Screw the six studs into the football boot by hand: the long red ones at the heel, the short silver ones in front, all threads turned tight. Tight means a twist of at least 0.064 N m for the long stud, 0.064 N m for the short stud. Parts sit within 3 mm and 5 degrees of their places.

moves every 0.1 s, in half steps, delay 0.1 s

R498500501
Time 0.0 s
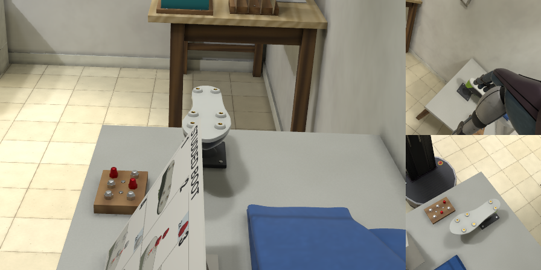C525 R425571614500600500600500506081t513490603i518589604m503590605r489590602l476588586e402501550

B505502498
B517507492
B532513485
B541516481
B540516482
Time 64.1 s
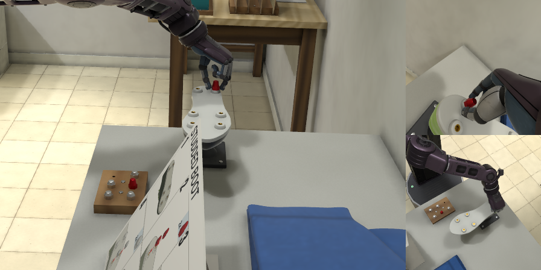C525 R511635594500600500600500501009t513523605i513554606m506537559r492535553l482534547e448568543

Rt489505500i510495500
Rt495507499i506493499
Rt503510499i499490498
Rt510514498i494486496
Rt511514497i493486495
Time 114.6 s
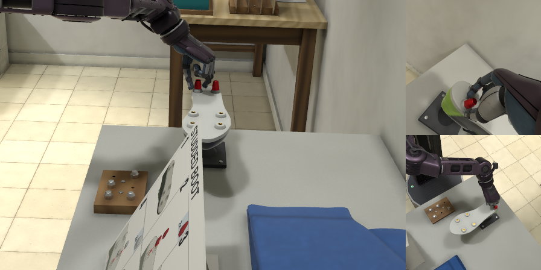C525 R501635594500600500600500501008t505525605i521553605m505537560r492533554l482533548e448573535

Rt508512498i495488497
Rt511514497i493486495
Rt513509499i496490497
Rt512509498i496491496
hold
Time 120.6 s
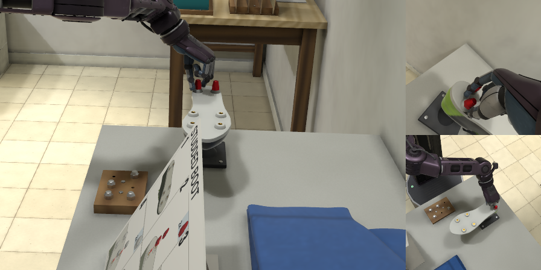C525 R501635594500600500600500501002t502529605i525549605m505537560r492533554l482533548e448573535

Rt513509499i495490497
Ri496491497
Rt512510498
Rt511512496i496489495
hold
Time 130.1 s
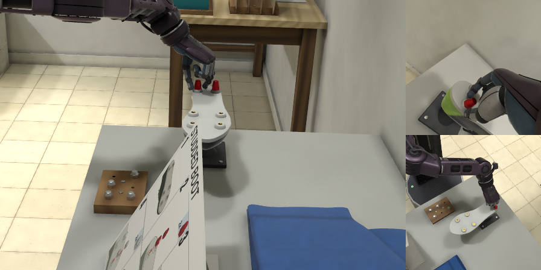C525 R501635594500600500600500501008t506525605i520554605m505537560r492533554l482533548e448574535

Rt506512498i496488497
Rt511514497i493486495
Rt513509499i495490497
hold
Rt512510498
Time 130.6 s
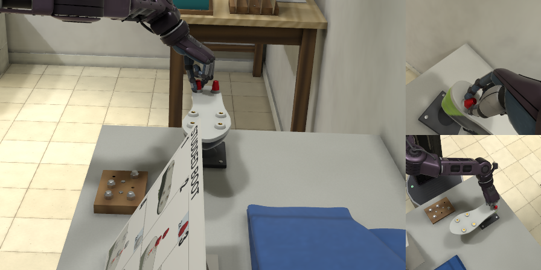C525 R501635594500600500600500501000t504531605i521547605m505537560r492533554l482533548e448574535

Rt511511496i496489495
Rt511513495
Ri496488494
Rt509515494
hold
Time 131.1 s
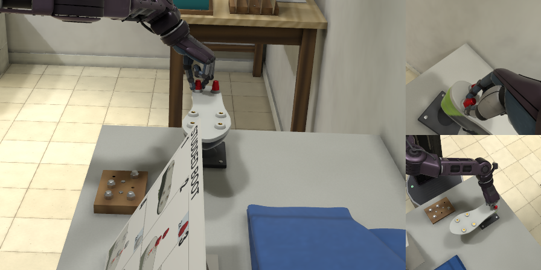C525 R501635594500600500600500501003t509528605i517549606m505537560r492533554l482533548e448574535

hold
Rt504500500i497501500
Rt504497500i497505500
Rt504496500i497506500
Rt501497500i501504500
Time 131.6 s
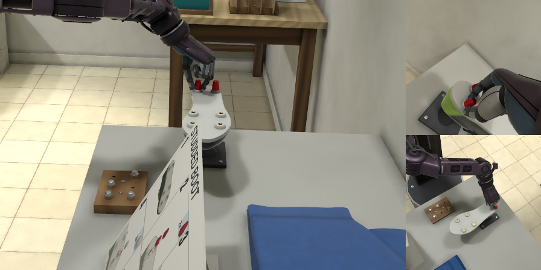C525 R501635594500600500600500501006t511526605i514552606m505537560r492533554l482533548e448574535

Rt494499500i506501500
Rt489503500i510497500
Rt489506500i511494500
Rt495507499i506493499
Rt503510499i498490498
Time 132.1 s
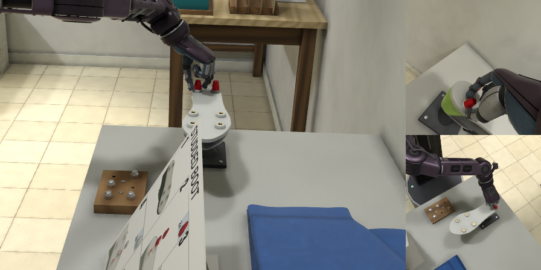C525 R501635594500600500600500501007t503525605i522553606m505537560r492533554l482533548e448574535

Rt510513498i494487496
Rt511514497i493486495
Rt513510498i495490496
hold
Rt512511497
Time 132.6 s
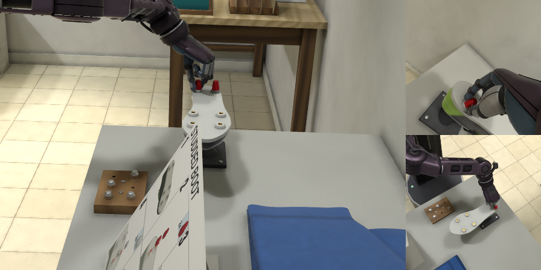C525 R501635594500600500600500501000t504530605i521547605m505537560r492533554l482533548e448574535

Rt511513496i496490495
Ri496489495
Rt511514495
Rt511515495i498487495
Rt510516494
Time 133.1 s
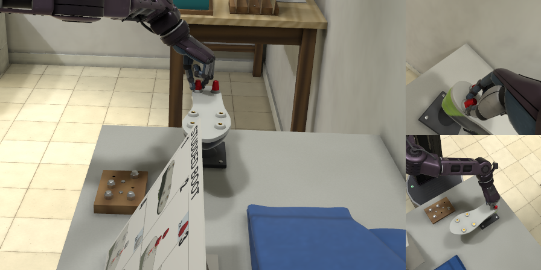C525 R501635594500600500600500501002t508528605i517549605m505537560r492533554l482533548e448574535

hold
Rt506510497i498491497
Rt506500499i497501499
Rt506495500i497506500
hold
hold
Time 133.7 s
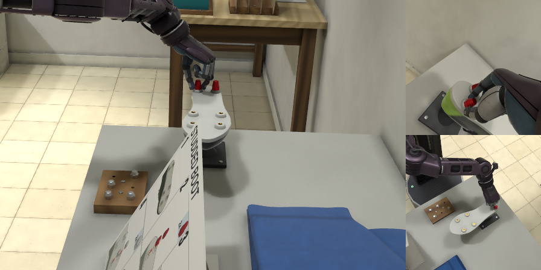C525 R501635594500600500600500501006t511525604i514552605m505537560r492533554l482533548e448574535

Rt500499500
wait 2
Rm500500501
Rt499500500m500500502r500501501l500500501
hold
Rt500498500i500503500l500500501
Rt500498500l500500501
R499500503501494497500
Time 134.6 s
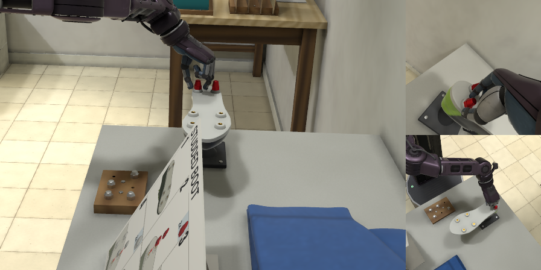C525 R501635594500600500600500501011t513523605i513556606m505537562r492534555l482533549e448574535

R499500503501482497500
R498500501500472500500
R498498501500468500500
R496498501500468500500
R496498501500468500500
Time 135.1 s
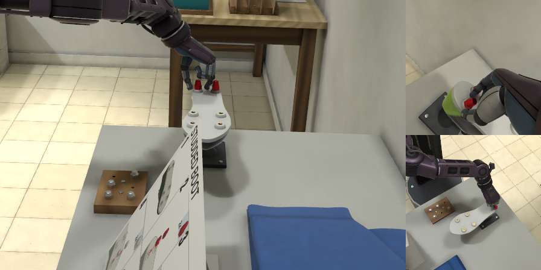C525 R501635594500600500599499517014t513521605i513558606m505537562r492534556l482533550e447574532

R498498501500476500500
hold
R499498503500496500500
hold
hold
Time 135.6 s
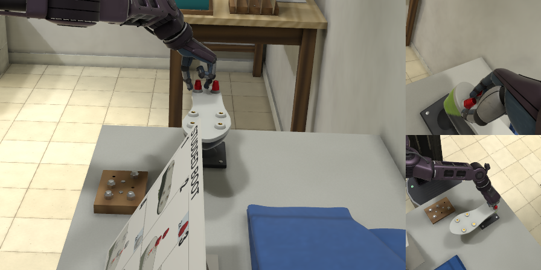C525 R501635594500600500594500533014t513521605i513558606m505537562r492534556l482533550e447574529

hold
R498500501
Rt500506500i500494500
hold
Ri500494500
Ri501494500
Rt500499500i501494500
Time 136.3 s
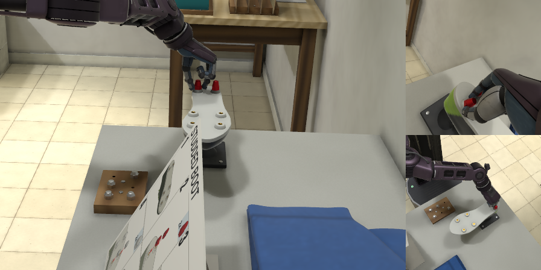C525 R501635594500600500594500533007t513525605i513553606m505537562r492534556l482533550e447574529

Rt500502499i500497499
Rt501508498i501493497r500500499l500500499
Rt501515496i501488495m500500497r500500497l500500498
Rt501517494i502486494
Rt501516495l501500498
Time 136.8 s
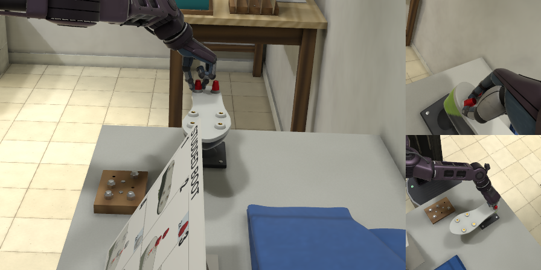C525 R501635594500600500594500533005t513526604i513550605m505537561r492534555l482533549e447574529

Ri502485495m500500497r500500498l501500498
Rr500500498
Rm500500497r500500498l500500498
hold
Ri503485494m500500498r500500498l500500498
R499498503500502500500
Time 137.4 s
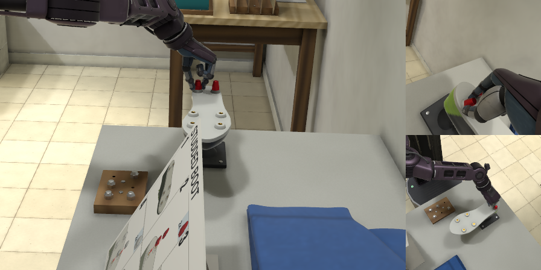C525 R501635594500600500594500533004t513527604i513550606m505537556r492534551l482533546e447574529

R499498503500512500500m500500498r500500498l500501498
R497498503500524500500
R497498503500532500500m500500498r499501499
R497498503500534500500
R497498503500532500500
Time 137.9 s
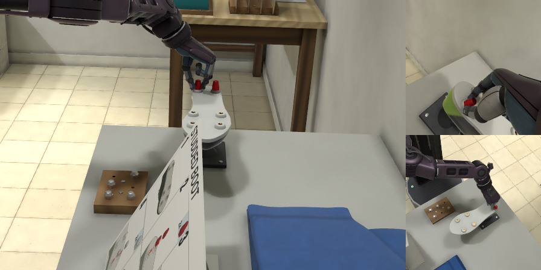C525 R501635594500600501599500517004t511527604i514549605m505537554r492534548l482534544e447574531

R496498501500532500500t504516495r500501499l500501499
R496498501498532501500
R498500501498534501500
R496500501500534500500t507515495r500501499
R496498501500534500500
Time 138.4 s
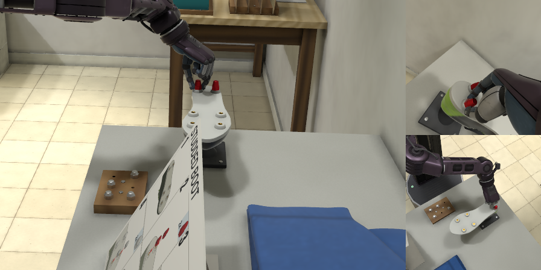C525 R501635594500600500599500489003t509527604i515549605m505537553r492535547l482535543e448574537

R496498501500532500500
R496500501498532501500t510515495
R496500501498534501500
R496500501500532500500
R496500501500524500500
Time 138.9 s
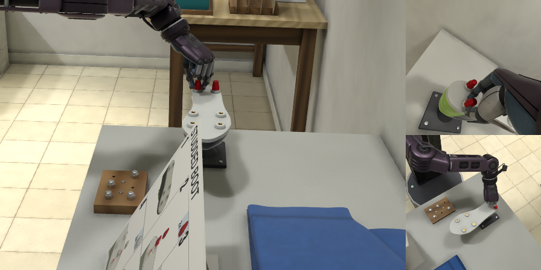C525 R501635594500600500592500462003t509527604i515549605m505537553r492536547l482535543e448575543

R496498501500518500500t512516495i501486495
R496498501500514500500
R496498501500512500500
R497498503500510500500
R499500503498510501500
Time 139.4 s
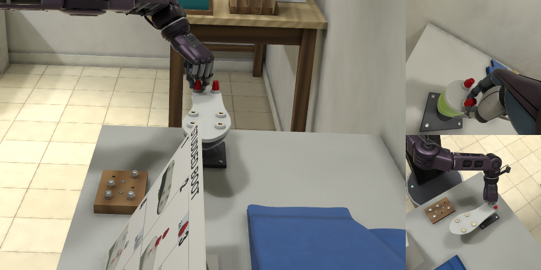C525 R501635594500600501586500449003t509528604i516550606m505537553r492536547l482535543e448574548

R499500503500512500500e495466527
R499498503500512500500
R496498501500512500500
R496500501498512501500
R498498501500500500500
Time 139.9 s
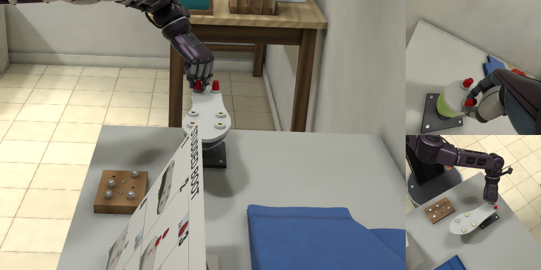C525 R501635594500600500581500442003t509528604i516550606m505537553r492536547l482535543e447570552

hold
hold
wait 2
R498494501t511513496i500487495
R498486501t505505499i500495498
R498468501t500499500i500501500
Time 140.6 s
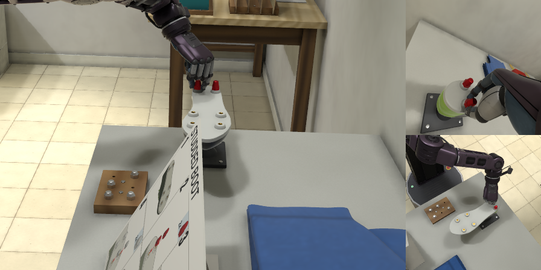C525 R501635594500600501582500443003t508528604i516550606m505537553r492536547l482535543e447569552

R495448498500500500500t500497500i500503500e496460495
R480444480500494500500t499496500i500506500e493434475
R463456458500490500500t501491500i499511500m500499503r500499503l500499503e489422451
R448480434500486500500t502493500i498508500m500500505e487434424
R439500420498482501500t503496500m500500505r500498506l501498505
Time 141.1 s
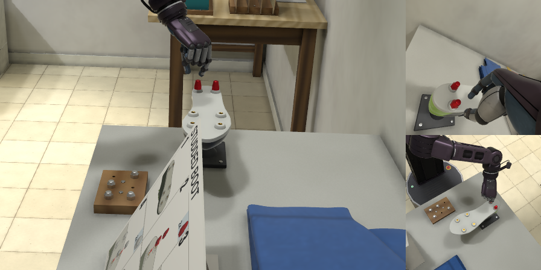C525 R498625590501600501584500446011t508523604i515555606m505537554r492536547l482535543e446558547

R433514414498480501500t503499500m500500505r500500504l500499503e482464402
R433520414499480503500i499500500m500500504r500500502l500500503e477472406
R434532418501482502500m500500504r500500502l500500501e477488413
R439548424499482503500m500500502r500499503l500500501
R446566434499480503500l500500501
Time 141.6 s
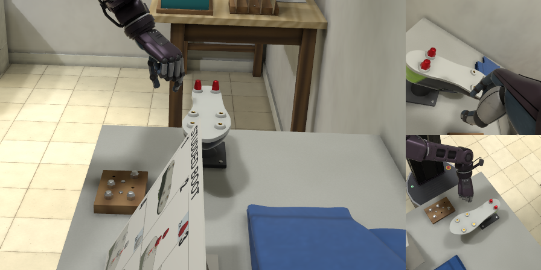C525 R483628570501600500592499460017t512519604i513560606m505537561r492534553l482534548e441549524

R457580447498480501500
R466592459500480500500e499570449
R471598468500482500500l501499501e498590454
R478590474500482500500e492596454
R482574481500484500500e486584454
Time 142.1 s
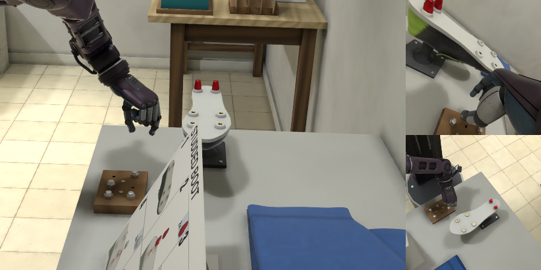C525 R473648557500600500597500476017t512519604i513560606m505537562r492533555l482533549e440563510

R487552488500490500500e489562470
R490536491e489544483
R494520496e495524491
Re495512493
hold
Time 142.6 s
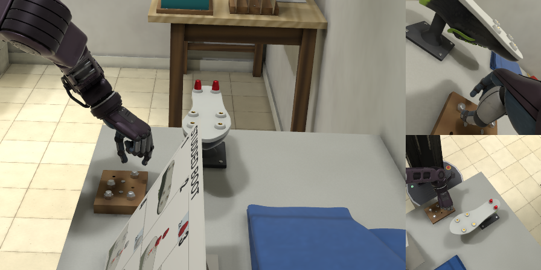C525 R470661553500600500599500483017t512519604i513560606m505537562r492533556l482533550e437577503

hold
R499500503
R499504503
R499514503
R499526503
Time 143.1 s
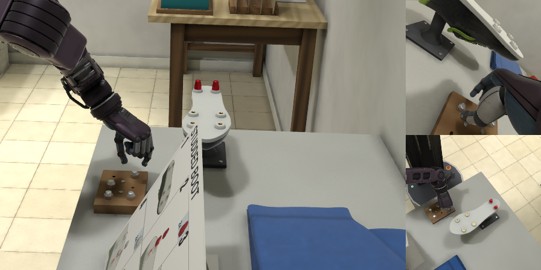C525 R470662553500600500599500483017t512519604i513560606m505537562r492533556l482533550e437578503

R501532502
R501528502
R499518503
R499510503
hold
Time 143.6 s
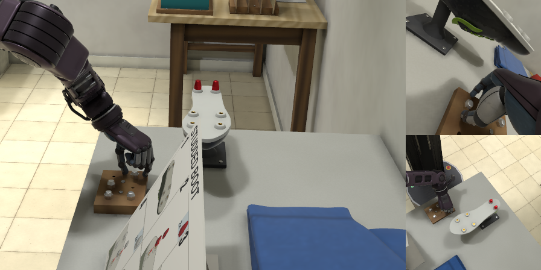C525 R471668553500600500599500483017t512519604i513560606m505537562r492533556l482533550e438582504

hold
Rt501505500i500494500
hold
Rt500504500i500494500
Rt500504500i501492499
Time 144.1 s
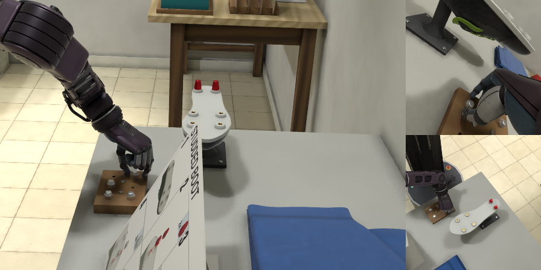C525 R471668553501600500599499483012t513523604i513558606m505537562r492533556l482533550e438583504

Ri501492499
Rt500503500i501492499
Rt500504500
Rt500501500i500498500
Rt500505499i500494498m500500499r500500499l500500499
Rt500508497i501490496m500500497r500500497l500500498
hold
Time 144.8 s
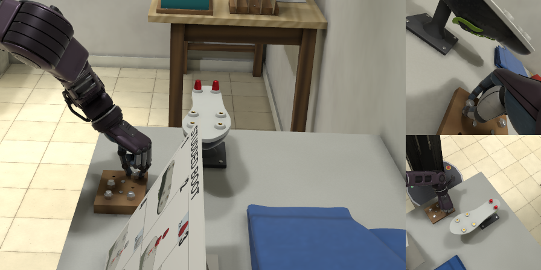C525 R471668553500600500599500483006t513526605i513552606m505537562r492533555l482533550e438583504

Rt501509497i502490497m500500497l501500498
Rm500500497r500500498l501501498
Rr500500498
Rm500500497r500500498l500500498
hold
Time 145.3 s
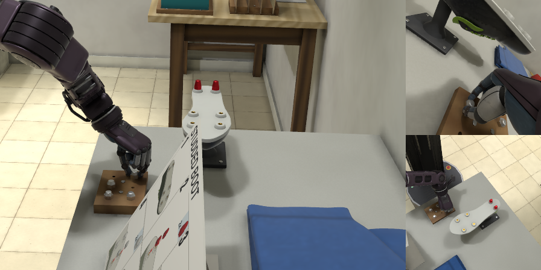C525 R471668553500600500599500483005t513526604i514550605m506537557r492533552l483533547e438583504

R497496503m500500498r500500498l500500498
R497486503m500500498r500500498
R499466503
R501446502500498500500
R505424502500496500500i501491497m500501498r500501499l500501499
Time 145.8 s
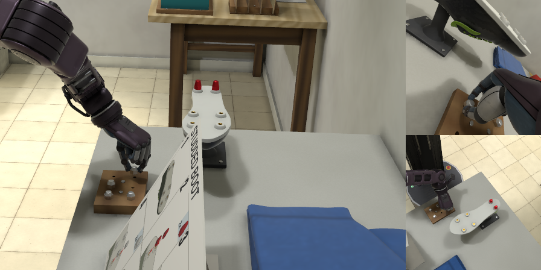C525 R470664553500600500599500483005t513526604i514550605m506537554r492533549l482533544e437581504

R512406504500494500500
R522396507500492500500e487422488
R533392509498492501500e488418496
R545398511498492501500r499501499l500501499e488438496
R554404514500492500500e491460499
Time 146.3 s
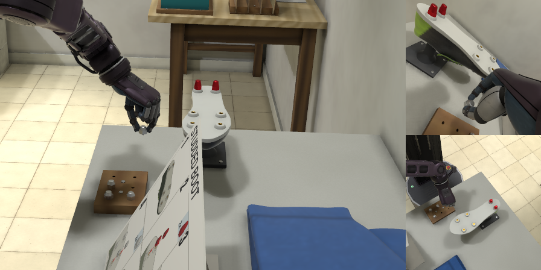C525 R476641554500600500599500489005t513526604i514550605m506538552r492534548l482534543e435564501

R569418515500492500500
R583436519500492500500
R597458522500492500500
R603478525499492498500r500501499
R597494522499492498500
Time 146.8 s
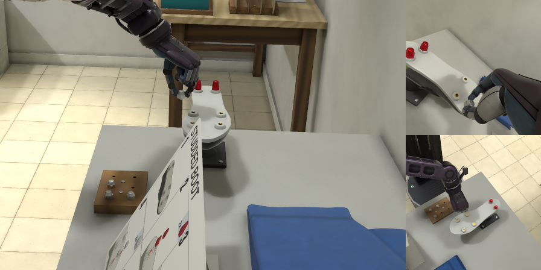C525 R496625558499600500600501496005t513526604i514550605m506538552r491535547l482535543e436557505

R586502520499492498500
R565510515501494497500
R539518509
R517520505
R505510502
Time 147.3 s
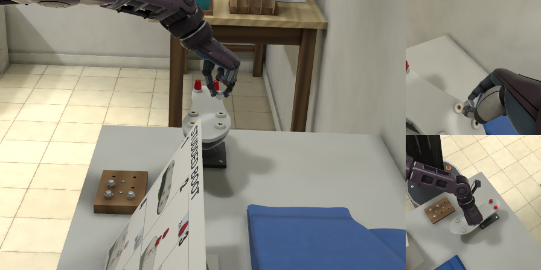C525 R513626562500600500600500501005t513526604i514550605m506538552r491536547l482535542e442562516

hold
R498500501
hold
hold
hold
R499512503
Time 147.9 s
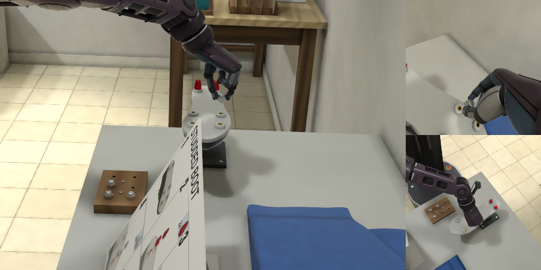C525 R513628562500600500600500501005t513526604i514550605m506538552r491536547l482535542e443563517

R499524503498500501500
R499528503
R499522503
R499514503
R498506501
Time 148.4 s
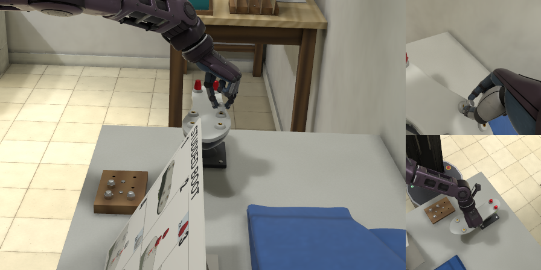C525 R514633562500600500600500500005t513526604i514550605m506538552r491536547l482535542e443565518

R496502501
hold
Rt502510498
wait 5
R497498503
hold
hold
R496500501t501505499i501495499
R496502499t500499500i500499500
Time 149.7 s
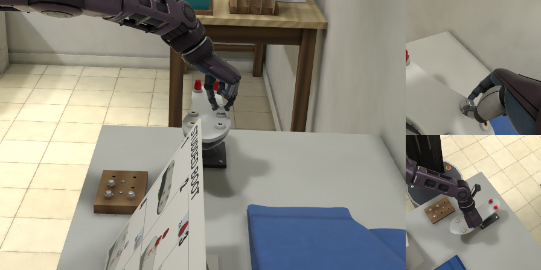C525 R513633562500600499600500501005t513527605i514550605m506538552r491536547l482535542e443566518

Rt500498500i500502500
Rt500495500i500504500
Rt500494500i500506499m500500502r500500501l500499501
Rt500496500i499506499m500497504r500499505l500498504
Ri499504500m500499507r500499504l500499503
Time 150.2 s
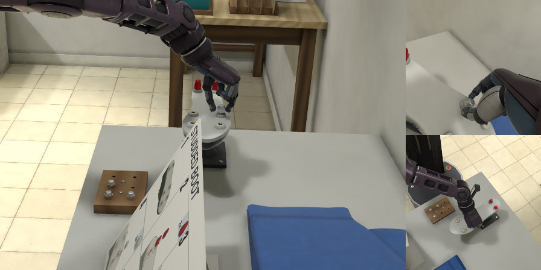C525 R513634561500600499600500501011t513523605i514555606m506538553r491536547l482535543e443566517

Ri499501500m500499506l501498503
Rt500507500i500496500m500501506r500499505l501499505
Rt499506500i500495500
Ri500495500
Rt499505500i500495500
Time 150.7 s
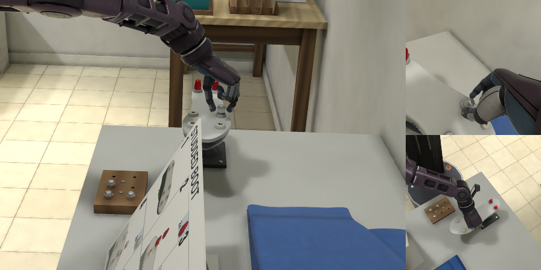C525 R513634561500600499600500501009t513525605i513556605m506537561r492534554l482532549e443566517

Rt500505500i500495500
Rt500500499i500497500
Rt501505498i501495498l500500499
Rt501510496i501490496m500500498r500500498l500500498
Rt501514495i502487495m500500497
Rr500500497l501500498
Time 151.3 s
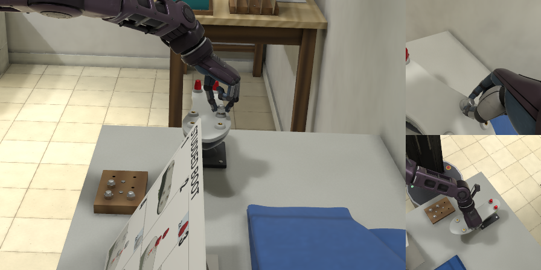C525 R513634561500600499600500500004t513527604i513551605m506537562r492534555l482533549e443566517

Rm500500497l501501498
Rr500500498
Rm500500497r500500498l500500498
hold
Rt502513496m500500497r500500498l500500498
hold
Rm500500498r500500498l500501498
Rm500500498r500501498
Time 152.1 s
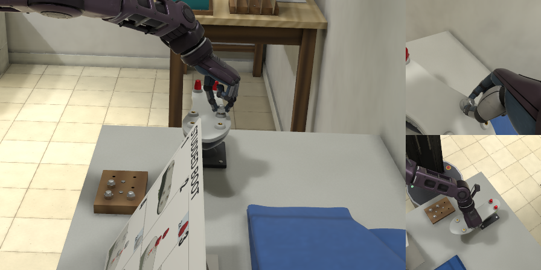C525 R513634561500600499600500501004t513528604i513551605m506537555r492534550l482533545e443566517

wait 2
Rt501507498i501493498m500500502r500499501l500500501
Rt500496500i500504500m500500503r500499502l500500502
Rt498495500i501505500m500500503r500499503l500499502
Rt495497500i505503500m500500503r500500503l500499502
Rt491501500i509499500
Rt489505500i510495500r500500502l501500501
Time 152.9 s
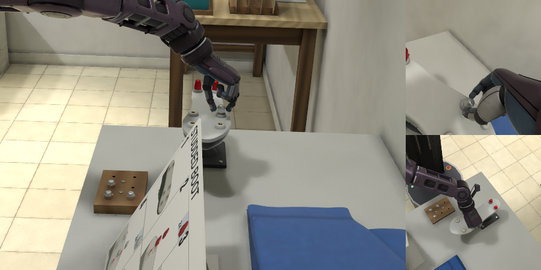C525 R513634561500600500600500501009t511524604i514555605m506537557r492533551l482533546e443566517

Rt493506500i507494500m500500501l501500501
Rt500509500i501492499m500500501
Rt508512499i495488497r500500501l500500501
Rt511514497i493486495m500500501
Rt512509498i495491496l500500501
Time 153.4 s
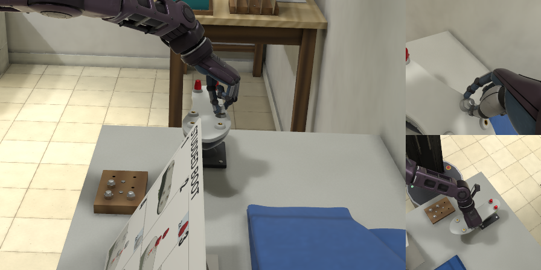C525 R513634561500600499600500501000t503532604i523547605m506537558r492533553l482533547e443566517

Rt512508498i496491496
Rt512509497m500500501r500500501
Rt511511496
Rt511513495i497489495
Ri497488495
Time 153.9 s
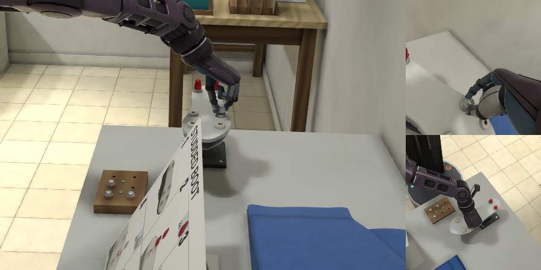C525 R513634561500600500600500501001t507529605i519549605m506537560r492533554l482533548e443566517

Rt509514494
Rt508515494i498486494
hold
Rt503499500i497502500
Rt502496500i498505500
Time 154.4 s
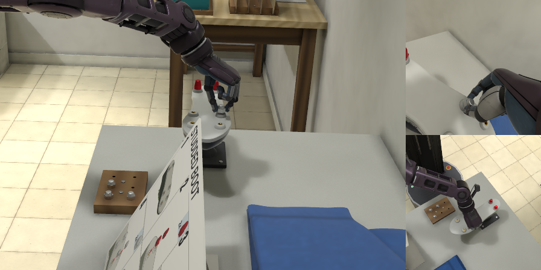C525 R513634561500600500600500501003t512528604i514550605m506537560r492533554l482533548e443566517

Rt501496500i499505500
Rt497497500i502503500
Rt492500500i507500500
Rt489504500i511496500
Rt490506500i510495500
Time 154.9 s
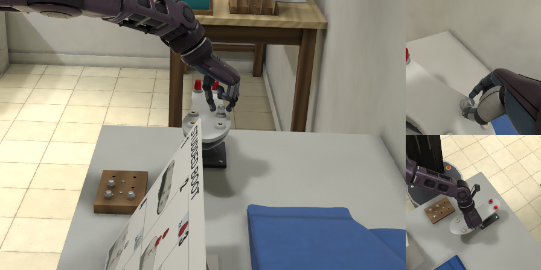C525 R513634561500600500600500501010t510524604i515555605m506537560r492533554l482533548e443566517

Rt496508499i504493499
Rt504511498i497490497
Rt511514497i494486495
Rt513509499i495490497
Rt512508499
